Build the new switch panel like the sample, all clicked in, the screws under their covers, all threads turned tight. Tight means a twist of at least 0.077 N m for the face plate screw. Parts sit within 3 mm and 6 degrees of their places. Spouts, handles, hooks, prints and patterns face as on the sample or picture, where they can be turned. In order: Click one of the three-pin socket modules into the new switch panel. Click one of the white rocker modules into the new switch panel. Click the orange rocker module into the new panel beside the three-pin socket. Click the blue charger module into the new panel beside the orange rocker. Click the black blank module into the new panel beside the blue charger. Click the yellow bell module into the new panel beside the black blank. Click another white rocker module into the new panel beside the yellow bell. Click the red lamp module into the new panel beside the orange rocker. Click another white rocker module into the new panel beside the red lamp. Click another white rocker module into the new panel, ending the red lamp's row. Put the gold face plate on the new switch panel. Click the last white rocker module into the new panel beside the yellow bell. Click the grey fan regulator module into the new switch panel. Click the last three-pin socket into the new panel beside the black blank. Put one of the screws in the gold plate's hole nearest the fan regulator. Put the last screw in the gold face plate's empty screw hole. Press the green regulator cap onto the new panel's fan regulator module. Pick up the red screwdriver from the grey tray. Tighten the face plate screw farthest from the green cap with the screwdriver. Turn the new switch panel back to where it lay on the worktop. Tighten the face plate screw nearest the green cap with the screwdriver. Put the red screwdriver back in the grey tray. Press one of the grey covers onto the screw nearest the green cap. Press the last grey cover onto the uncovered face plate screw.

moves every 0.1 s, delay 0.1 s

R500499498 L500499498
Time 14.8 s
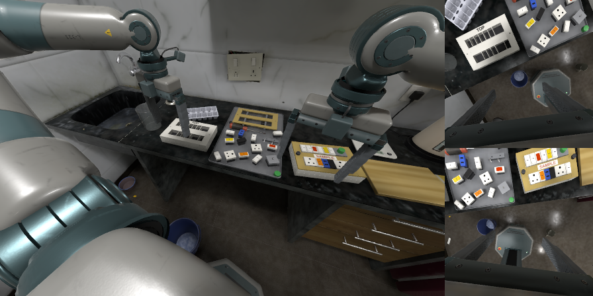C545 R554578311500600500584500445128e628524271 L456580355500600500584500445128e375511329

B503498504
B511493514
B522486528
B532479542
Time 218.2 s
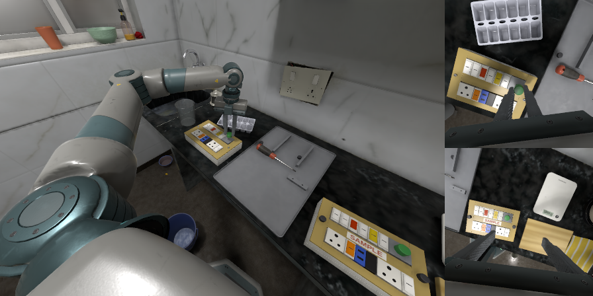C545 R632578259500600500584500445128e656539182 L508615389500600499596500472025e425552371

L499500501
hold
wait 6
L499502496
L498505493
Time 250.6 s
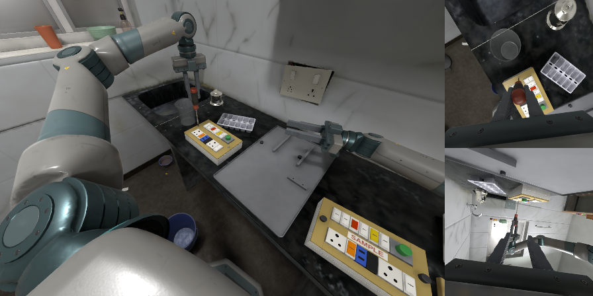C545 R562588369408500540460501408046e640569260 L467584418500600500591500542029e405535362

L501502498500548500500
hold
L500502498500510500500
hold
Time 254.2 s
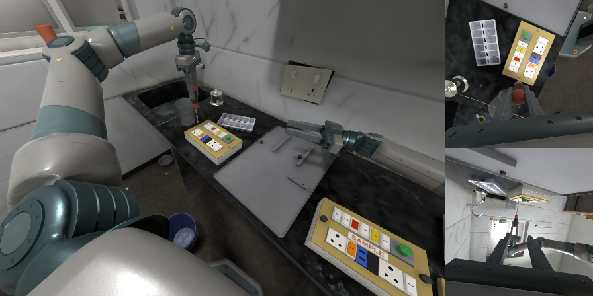C545 R562588368408500540460501408046e640569259 L467581416500600500477500403029e404529360

hold
hold
L500504499
L500509499500503500500
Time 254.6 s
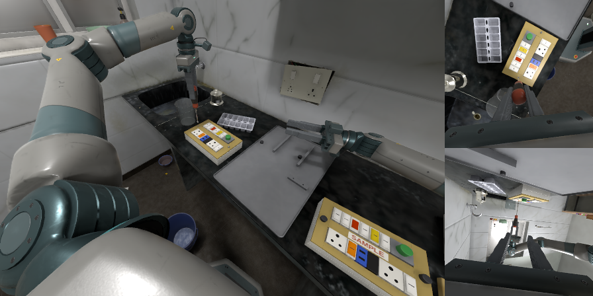C545 R562588368408500540460501408046e640569259 L467581416500600500481500402029e404529360

L499509499500522500500
L499505498500543500500
L499502498500560500500e502503502
L498502498500567501500
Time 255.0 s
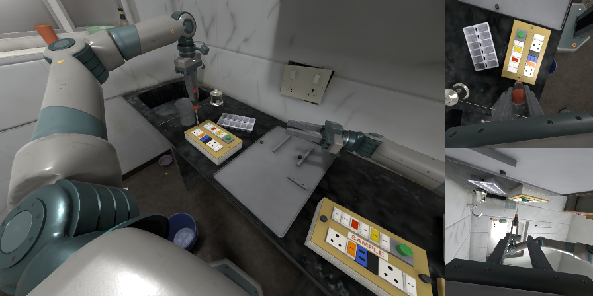C545 R562588368408500540460501408046e640569260 L466583417500600500454501411029e404531360

L498502499500570501500
L498502499500570501500
L498502499500570501500e503503502
L498502499500570501500
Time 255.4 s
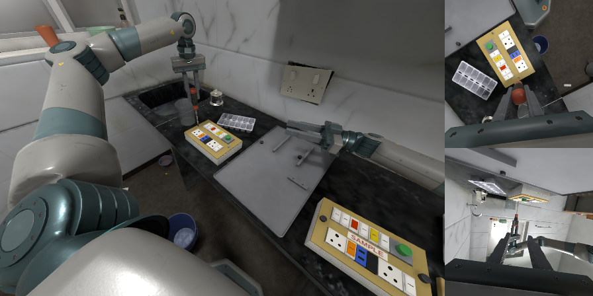C545 R562588369408500540460501408046e640569260 L466584417500600500405501470029e403532360

L498502500500570501500
L498502500500570501500
L499502500500570501500e505501503
L499502500500571501500
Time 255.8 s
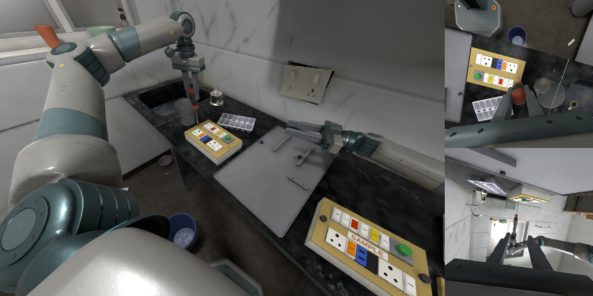C545 R562588369408500540460501408046e640569260 L466584417501600500412501548029e403533360

L499502500500571501500
L500502500500571501500
L500502500500570501500
L500502500500570501500e505502503
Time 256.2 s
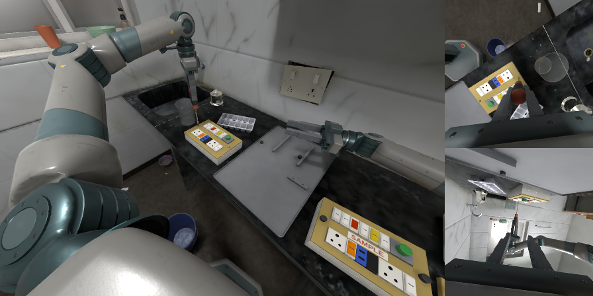C545 R562588369408500540460501408046e640569260 L466584418501600500474500597029e403533361

L501502500501570501500
L501502500501570501500
L501502499501570501500
R500499499 L501502499500570501500e506501503
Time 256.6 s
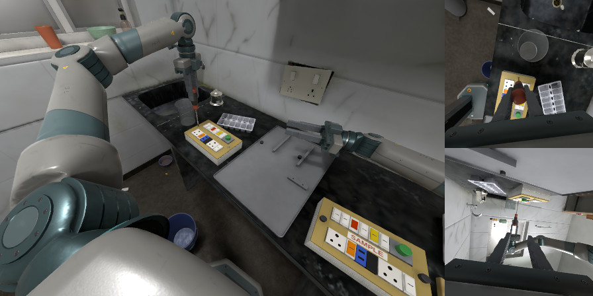C545 R562588369408500540460501408046e640569260 L466584418501600500551500586029e404534361

L501502499500571501500
L501502499501571501500
L501502498501570500500
L501502498501566500500
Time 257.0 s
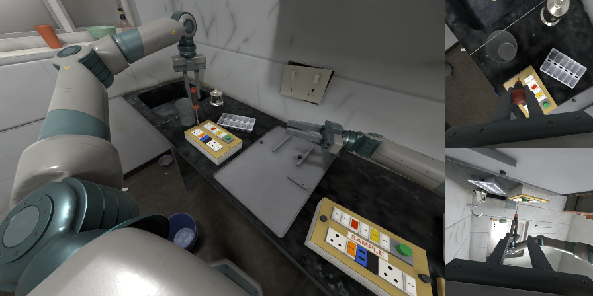C545 R562588369408500540460501408046e640569260 L467584418500600500597500523029e405535362

L500502498500548500500e503501502
hold
hold
hold
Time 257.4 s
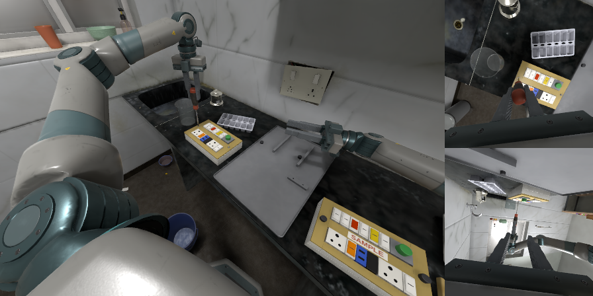C545 R562588369408500540460501408046e640569260 L467584418501600500596499474029e405535362

hold
hold
L500497499500495501500
L500492499500486501500
L500491499500468500500
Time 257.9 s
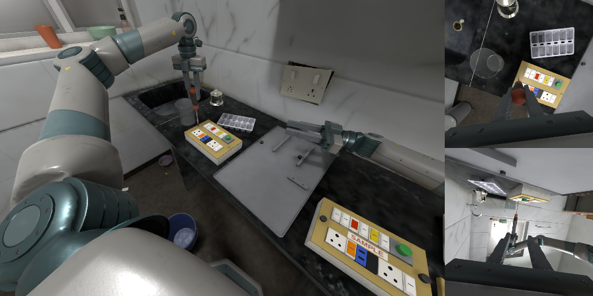C545 R562588369408500540460501408046e640569260 L467584418500600500596499473029e405535362

L499491499501451500500
L499495499501439500500e502496500
L499497499500434500500e502497500
L499499499500433500500
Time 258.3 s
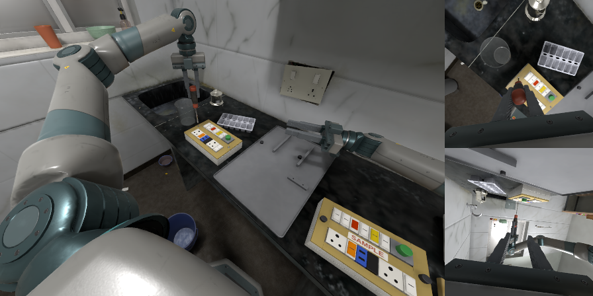C545 R562588368408500540460501408046e640569259 L467582418500600500600500510029e405534361

L499498499500432500500
L499499498500432500500e502496500
L499498498500432500500
L499498498500432500500
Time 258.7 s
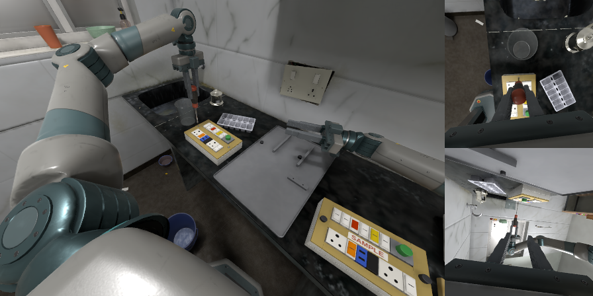C545 R562588368408500540460501408046e640569259 L466582418500600500556500583029e405533361

L499498497500432500500
L499499497500432500500
L499499497500432500500
L500498497500432500500e502495500
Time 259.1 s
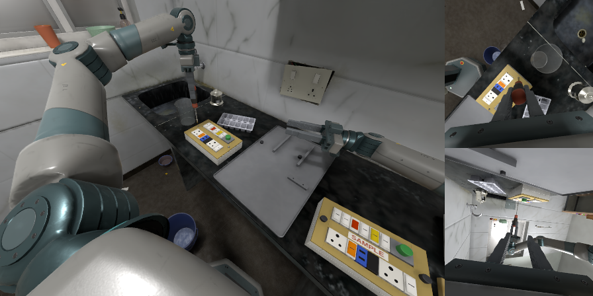C545 R562588368408500540460501408046e640569259 L466582418500600500491500600029e404532361

L500498497500432500500
L501498497501432500500
L501499497501432500500
L501499497500432500500
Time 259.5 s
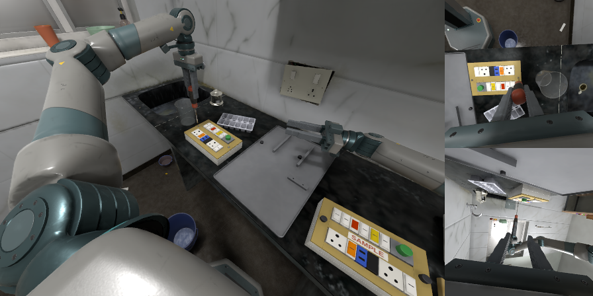C545 R562588368408500540460501408046e640569259 L466582417500600500418500557029e404531360

L501498497500432500500e504496501
L501498497500432500500
L502498497500432500500
L502498497500432500500
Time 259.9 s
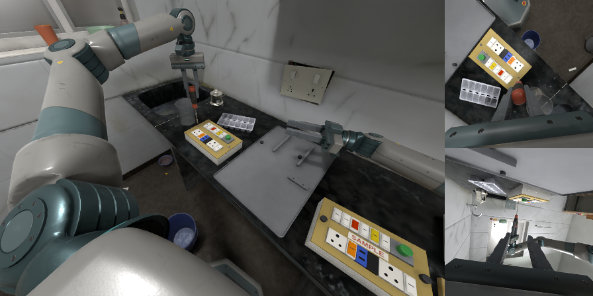C545 R562588368408500540460501408046e640569259 L466582417500600500402500482029e404531360

L502499498500432500500e505496502
L502498499500432500500
L502498499500435500500
L501498499500453500500
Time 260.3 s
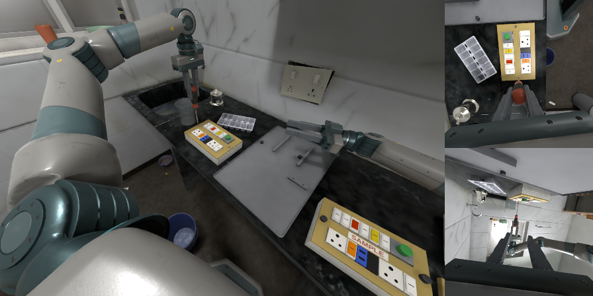C545 R562588368408500540460501408046e640569259 L466582416500600500435500424029e404530360

hold
hold
L500499498500497500500
hold
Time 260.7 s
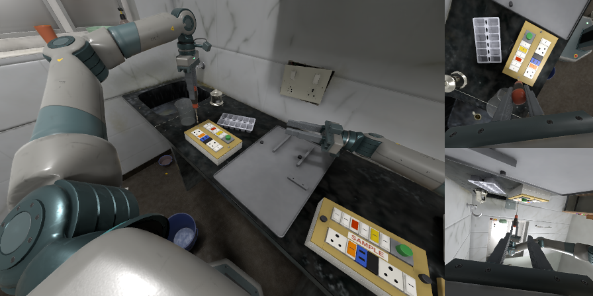C545 R562588368408500540460501408046e640569259 L466582417500600500480500402029e404529360

hold
hold
L501503498
L501508498500504500500
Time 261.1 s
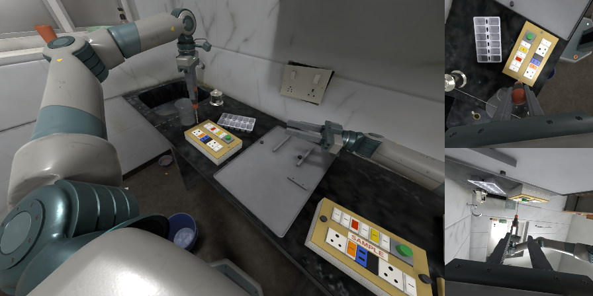C545 R562588368408500540460501408046e640569259 L466582417500600500481500402029e404530360

L501508498500522500500
L500504498500544500500e502501501
L499502498500560500500
L498502498500567500500
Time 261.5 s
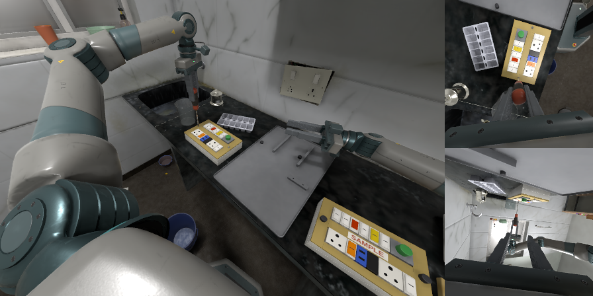C545 R562588368408500540460501408046e640569260 L467584417500600500454500411029e404530360

L498502499500569500500
L498502499500570500500
L498502499500570500500e502503502
L499502499500571500500
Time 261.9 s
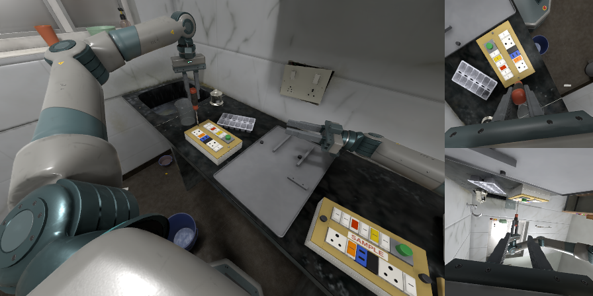C545 R562588369408500540460501408046e640569260 L466584417500600500405501470029e403531360

L499502500500571501500
L499502500500570501500
L499502500500570501500
L499502500500570501500e505501503
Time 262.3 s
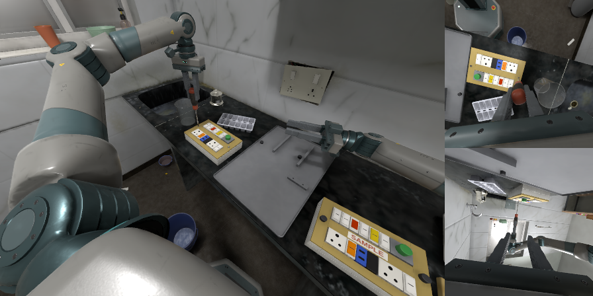C545 R562588369408500540460501408046e640569260 L466584417500600500412500548029e403532360

L500502500500570501500
L500502500500570501500
L500502500500570501500
L500502500500571500500
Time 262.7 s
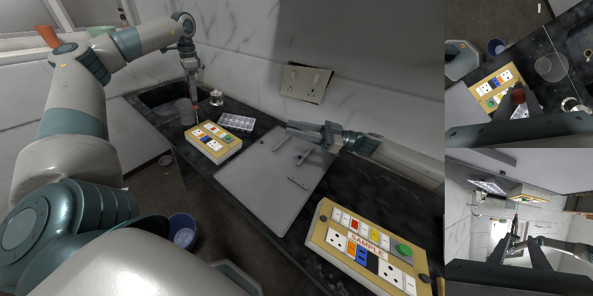C545 R562588369408500540460501408046e640569260 L466584418500600500473500596029e404533361

L501502500500571500500e505502503
L501502500500570500500
L502502499501570501500
L502502499501570501500
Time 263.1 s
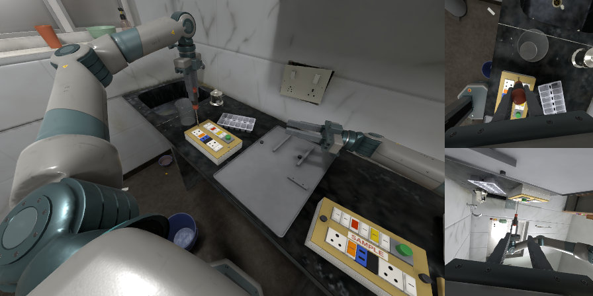C545 R562588369408500540460501408046e640569260 L466584418501600500551500586029e404534361

L502502499501570500500e503502502
L501502499500570500500
L501502499500571500500
L501502498500567500500
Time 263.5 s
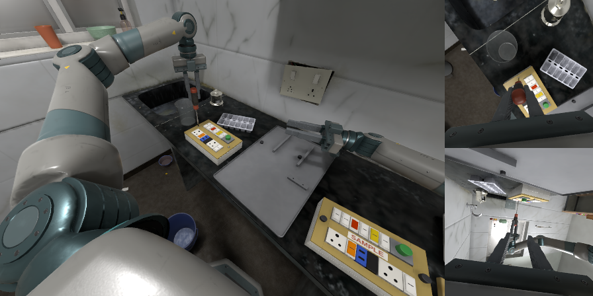C545 R562588369408500540460501408046e640569260 L467584418500600500597500524029e405534362

L501502498500549500500
hold
L500502498501512500500
hold
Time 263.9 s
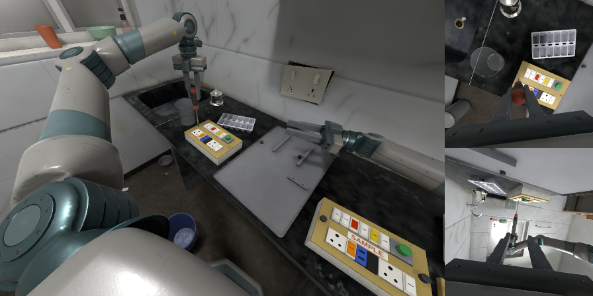C545 R562588369408500540460501408046e640569260 L467584418500600500597500475029e405535362

L500502499
L500502499500502500500
hold
hold
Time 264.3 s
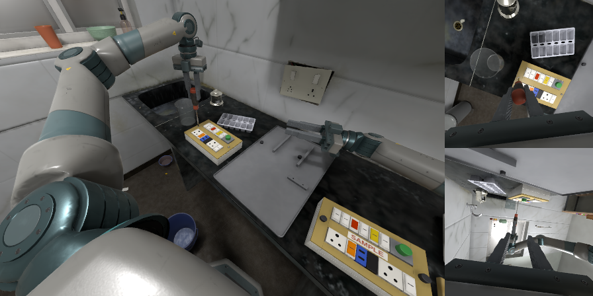C545 R562588369408500540460501408046e640569260 L467584418500600500596500472029e405536362

L500496499500496500500
L500491499500487500500
L500490499500468500500e505492501
L500492499501451500500
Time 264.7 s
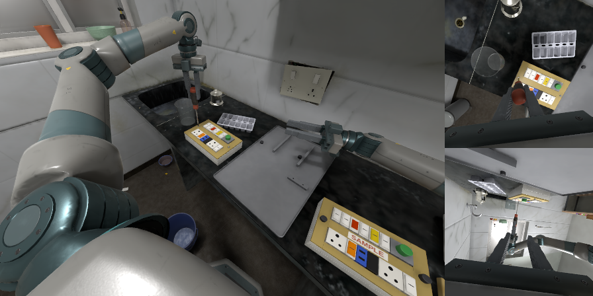C545 R562588368408500540460501408046e640569259 L467583417500600499598500480029e405535362

L500495499501439500500
L499497499500434500500
L499498499500433500500
L499499499500432500500e502497500
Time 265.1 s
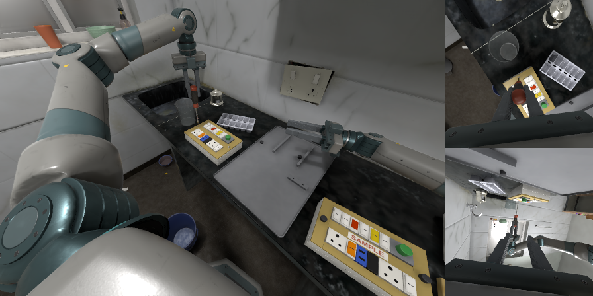C545 R562588368408500540460501408046e640569259 L467582418500600500589500546029e405534361

L499499498500432500500
L499498498500432500500
L499498497500432500500
L499499497500432500500e501497500
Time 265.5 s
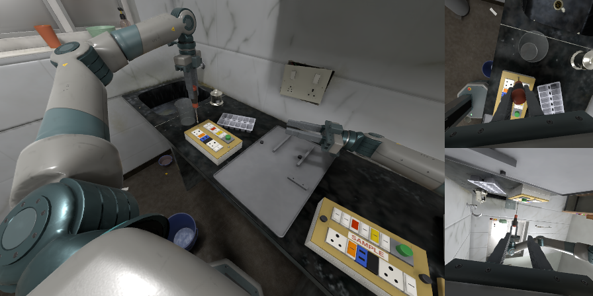C545 R562588368408500540460501408046e640569259 L466582418500600500540500592029e405533361

L499499497500432500500
L499498497500432500500
L500498497501432500500
L500498497501432500500e501498500
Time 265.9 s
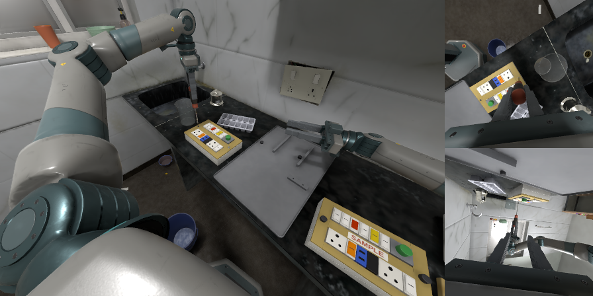C545 R562588368408500540460501408046e640569259 L466582417500600500454500589029e404532361

L501498497500432500500
L501498497500432500500
L501499497500432500500e504495501
L501499497500432500500
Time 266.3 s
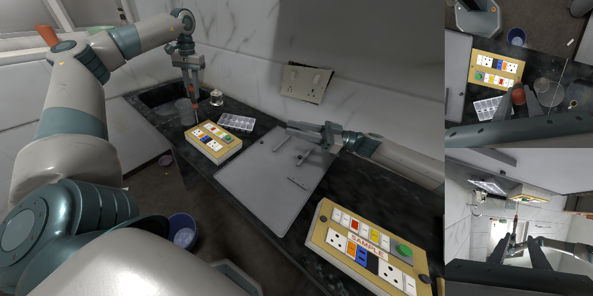C545 R562588368408500540460501408046e640569259 L466582417500600500405500531029e404532360

L502498497500432500500
L501498498500431500500
L502499498500431500500
L502499499500432500500e504496501
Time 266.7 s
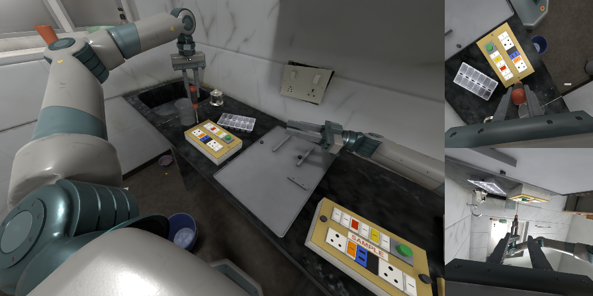C545 R562588368408500540460501408046e640569259 L466582417500600500411500454029e404530360

L502499498500432500500
L501498499500436500500
L501498498500453500500
hold
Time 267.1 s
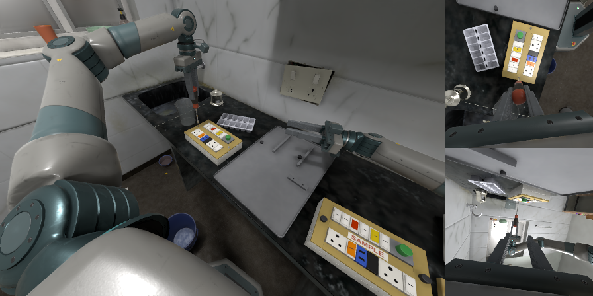C545 R562588368408500540460501408046e640569259 L467582417500600500467500406029e404529360

hold
hold
hold
hold
L500504499
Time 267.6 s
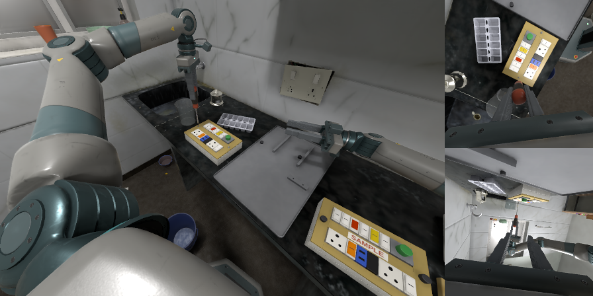C545 R562588368408500540460501408046e640569259 L467582417500600500481500402029e404529360

L499508499500503500500
L499508499500522500500
L499504498500543500500e502501501
L499501498500560500500
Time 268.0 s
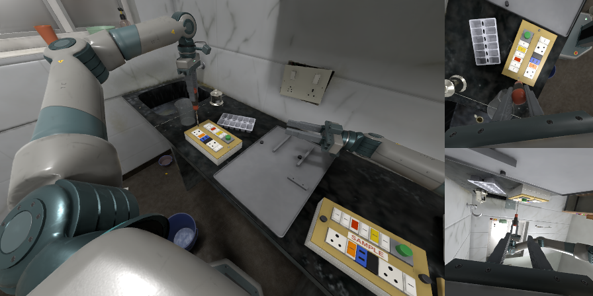C545 R562588368408500540460501408046e640569259 L467584417500600500475500403029e404530360

L499501498500568500500
L498501498500571500500
L498502498500572500500
L498502499500573500500e502504502
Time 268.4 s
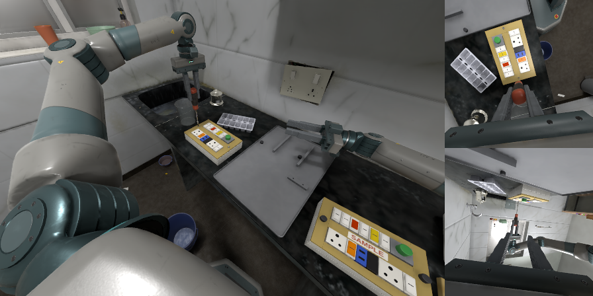C545 R562588368408500540460501408046e640569260 L466584417501600500414500449029e404531360

L499502499500574501500
L499502499500574501500
L499502499501574501500
L499502500501574501500e503503502
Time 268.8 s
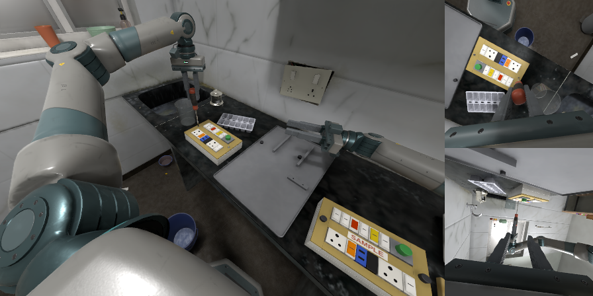C545 R562588369408500540460501408046e640569260 L466584417501600500403501526029e403532360

L499502500501575501500
L500502500500576501500
L500502500501576501500
L500502500501576501500e505501503
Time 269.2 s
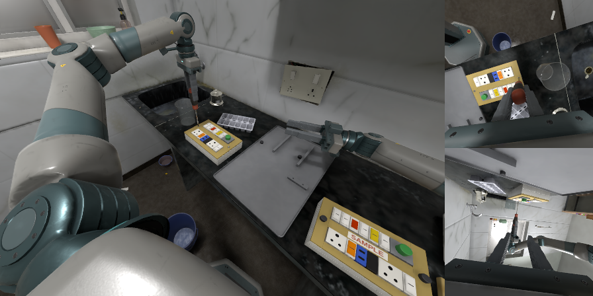C545 R562588369408500540460501408046e640569260 L466584418501600500450501587029e403533361

L500502499501576501500
L500502499500576502500
L501502499500575502500
L501502499501574501500e505501503
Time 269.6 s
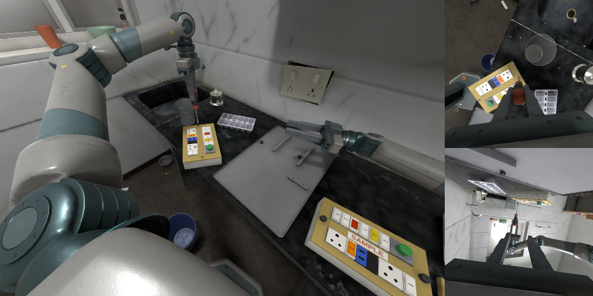C545 R562588368408500540460501408046e640569260 L466584418501600500530500595029e404534361

L501502499501574501500
L500502499502574501500
L500502499502575501500
L501502500502574501500
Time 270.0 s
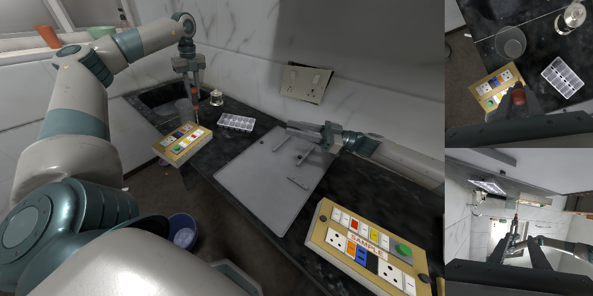C545 R562588369408500540460501408046e640569260 L466584418501600499589500545029e404534362

L501502500502570500500e503502502
L501502500502552500500
hold
hold
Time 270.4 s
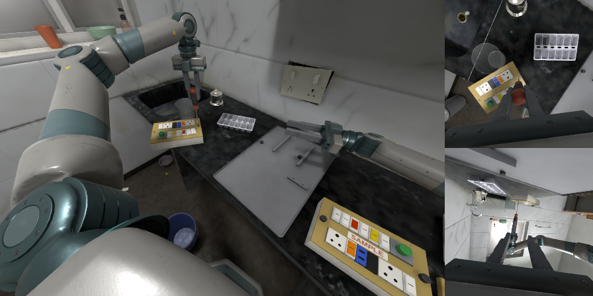C545 R562588369408500540460501408046e640569260 L467584418500600499598499479029e405535362

hold
L500502499501505500500
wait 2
L500502500501496500500
L500501500501486500500
L500501500501476501500
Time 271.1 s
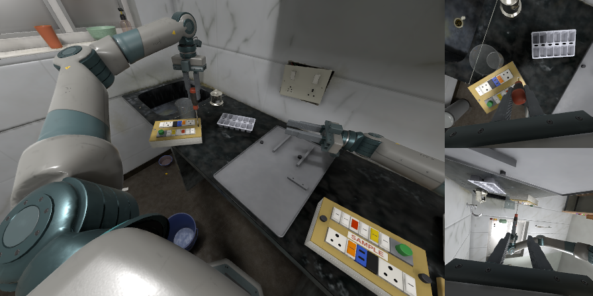C545 R562588369408500540460501408046e640569260 L467584418500600499597499476029e405535362

L500501500501469500500
L499501500501467500500
L499501500501466500500
L499501500501472500500
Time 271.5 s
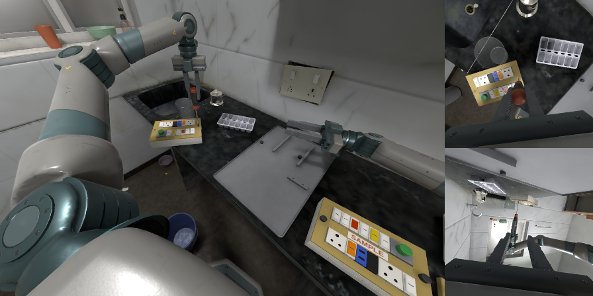C545 R562588369408500540460501408046e640569260 L467584418500600499600500502029e405535362

hold
hold
hold
L499501500501494500500
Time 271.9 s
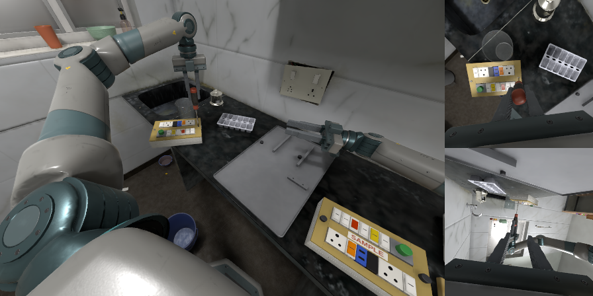C545 R562588368408500540460501408046e640569260 L467584418500600499598500521029e405535362

hold
hold
L499501500501487500500
L499501500501479500500e501497500
L499501500501474500500
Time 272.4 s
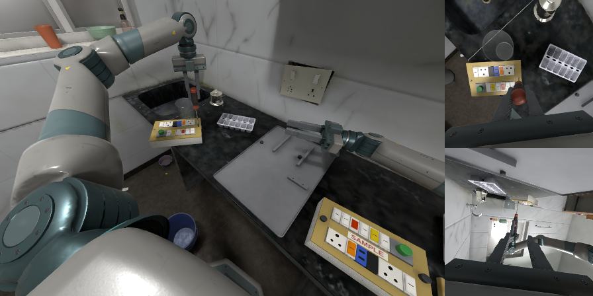C545 R562588369408500540460501408046e640569260 L467584418500600499598500522029e405535362

L499501500501473500500
L499501500501479500500
hold
hold
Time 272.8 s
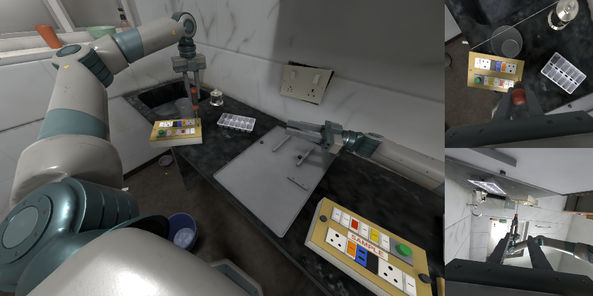C545 R562588369408500540460501408046e640569260 L466584418501600499589500545029e405534361

L500501500501494501500
hold
hold
hold
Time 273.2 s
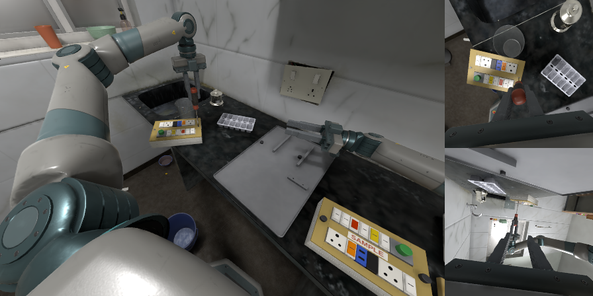C545 R562588369408500540460501408046e640569260 L467584418500600499588500548029e405534362

L499501500501507500500
L499500500501517500500
L500497500501518500500
L500492499
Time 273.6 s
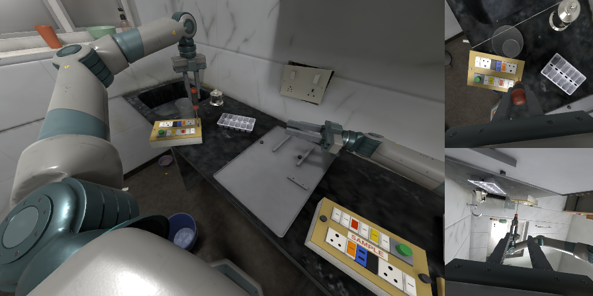C545 R562588369408500540460501408046e640569260 L466584418500600499590500543029e405534362

L500485499
L501478498
L507471494501495500500
L516469490500487500500
